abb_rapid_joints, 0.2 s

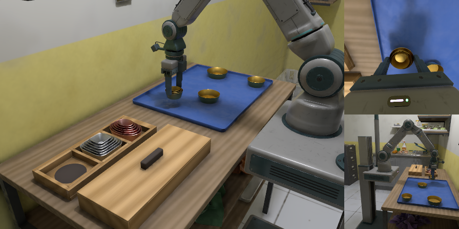R joints -1 34 -2 106 2 40 -8, 559 -9 79, 0 0 -100, 9 -100 0, 67. Torso joints 524. Base. Camera -45 866 540, 50 -72 -48, -82 -57 0
MoveAbsJ [-0.5,34.3,-2.2,105.8,2.0,39.8,-7.9], vmax, fine, tool0;
g_MoveTo 67.5;
Set_torso [523.8];
Set_base [0.0,0.0,0.0];

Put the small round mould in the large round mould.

MoveAbsJ [4.2,31.6,-2.2,109.2,2.0,39.2,-12.6], vmax, fine, tool0;
g_MoveTo 61.5;
